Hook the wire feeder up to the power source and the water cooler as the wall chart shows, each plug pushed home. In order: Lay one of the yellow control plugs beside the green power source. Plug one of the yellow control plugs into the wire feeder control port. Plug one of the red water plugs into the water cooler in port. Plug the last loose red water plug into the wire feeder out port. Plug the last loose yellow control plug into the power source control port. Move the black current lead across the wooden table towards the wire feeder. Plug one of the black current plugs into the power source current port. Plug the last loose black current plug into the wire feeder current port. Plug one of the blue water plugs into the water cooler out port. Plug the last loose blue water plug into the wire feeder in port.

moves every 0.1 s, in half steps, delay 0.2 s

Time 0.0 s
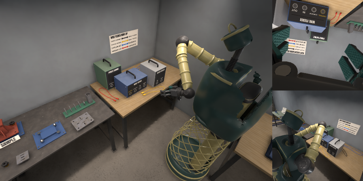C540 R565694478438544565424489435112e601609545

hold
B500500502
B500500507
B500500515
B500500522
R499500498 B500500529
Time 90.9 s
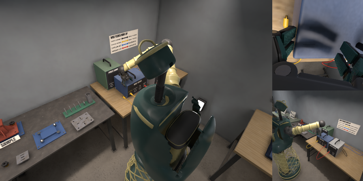C540 R475731558521593529570465562096e568618549

R528492520502496495490
R531492521502494495500
R533494522504494494494
R533494522504494494500
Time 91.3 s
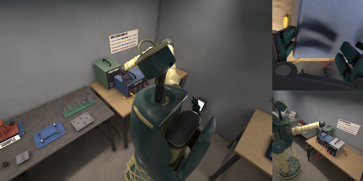C540 R476731558520594528570466563095e570618549

R533494522504494494500
R533494522504494494500
R531494521506494494500
R531496523506492494500
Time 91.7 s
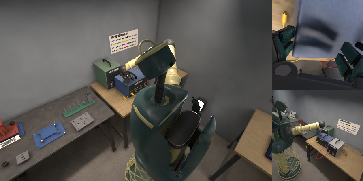C540 R479731558520594529568466565098e573618549

R533496522
R533496522504494494500
R533498522504492494500
R534498524504492494500e521506499
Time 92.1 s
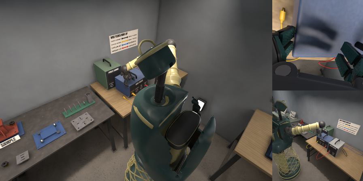C540 R481730558519594530566465567097e576618548

R534498524
R534498524506492494500
R534498524506492494500
R534498524506492494500
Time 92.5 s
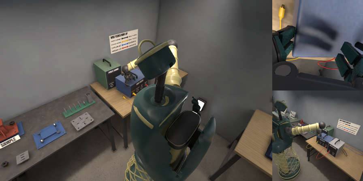C540 R483730558518594530564466569098e580619548

R532498525
R530498526506494494500
R528498526506494494500
R521500524
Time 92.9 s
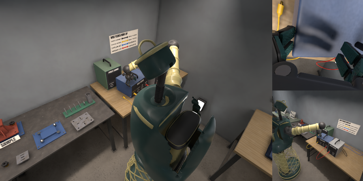C540 R486730557517594530562466571098e583619548

R514500523
R509500520
R508500516
R506500513507498496504
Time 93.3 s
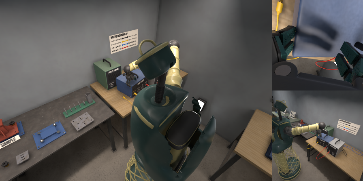C540 R487730557517594531561466572097e584619548

R504500511
R500502506505498496500
R498502505
R496502501
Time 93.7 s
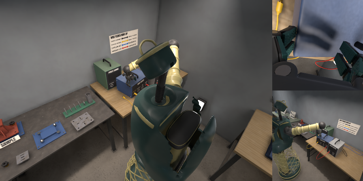C540 R486730557518593532560464571093e582618548

R496502499
R494498496e494502502
R494494494
R493490492
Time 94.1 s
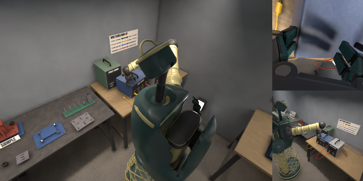C540 R485730557519592533559462571090e579617548

R492484490
R494472489
R496462493
R496458495
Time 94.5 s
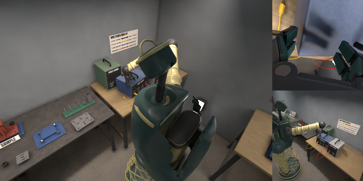C540 R484728555519592533559462571090e578617548

R496460495e511490494
R497466497
R499476496
R499486498
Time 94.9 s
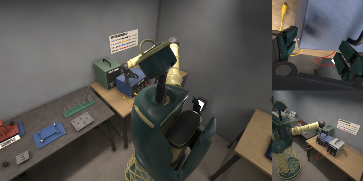C540 R483719554518592534559462571090e580613546

hold
hold
hold
R499498498
R497492497
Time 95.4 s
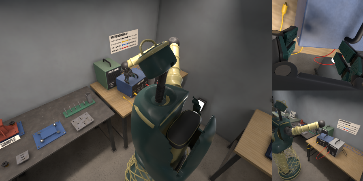C540 R483716554518592533559462571090e581612545

R497482497499500504500e505480490
R497472497498498507500e514470485
R496464495498498507500e515466482
R496460495498500507500e516464480
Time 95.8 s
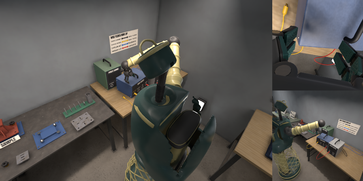C540 R482714554516593533560464571090e581610544

R497460497499500509500e517464477
R499466496500500506500e516468480
R499474496499500504500e509476484
R497486499499500503500e505486490
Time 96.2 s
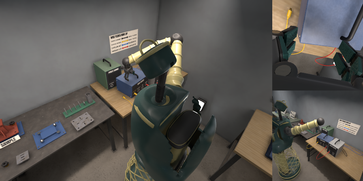C540 R482705553510594532562468572090e585602540

hold
hold
hold
hold
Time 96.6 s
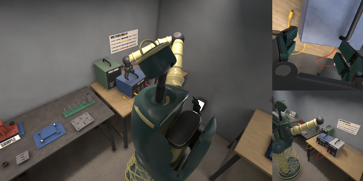C540 R482703553509594532562470572090e587599537

R476494481499498515500
R450496464500496532487
R439522458502498542500e519534517
R436556454500500544475e510552528
R452588466500504532500e479548531
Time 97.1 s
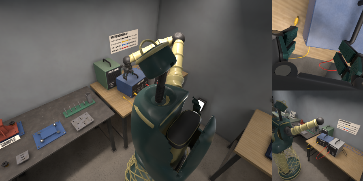C540 R476703549498595532564477573089e588600538

R471606476499510515489e448540528
R480602479499510503500e433530525
R483590476498510494500e421524521
R481588470494510487500e404522516
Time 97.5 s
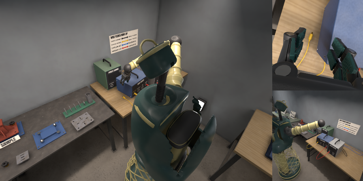C540 R466720542478592533570491570055e582609544

R479596469488508485500e397530514
R486602484481506488500e430544518
R499602503474504492503e472560522
R516580522477502500500e516560522
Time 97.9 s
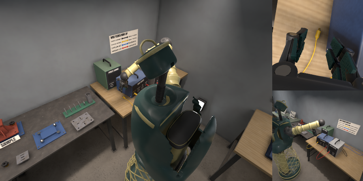C540 R462741536488595530575489566055e562615548

R526556533483500506497
R519542523489500506500
R503532508
R496520499
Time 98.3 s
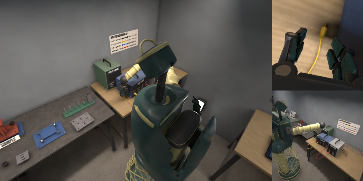C540 R464759540491599514576498565055e561627552

hold
R502498499
hold
hold
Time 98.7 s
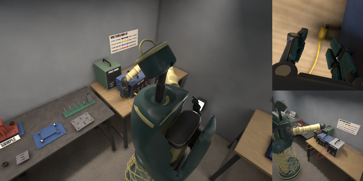C540 R464764541490599512576500565053e561630553

hold
R505516502501500496487
R511532509503500490480e478514503
R510544509505498490500
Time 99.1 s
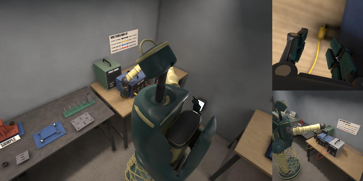C540 R464764541490599512576500565053e561630553

R506546506505498490500
R503536503
R502524499
R502516499
